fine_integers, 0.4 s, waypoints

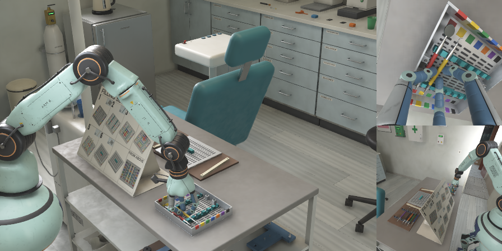R 374 -373 24, 10 1 -100, 100 0 10, 15, tips 0 -14 146, 14 8 147, -14 8 147. Base. Camera -466 -1467 1015, 56 70 -44, 77 -63 -3
37407,-37312,2359,21778,21760,1195,1498,0,-1374,14584,1399,804,14696,-1429,841,14697,0,0,0

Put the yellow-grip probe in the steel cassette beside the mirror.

37311,-37272,2608,21775,21753,1226,1855,0,-1912,14771,1439,854,14623,-1376,805,14667,-4,21,0
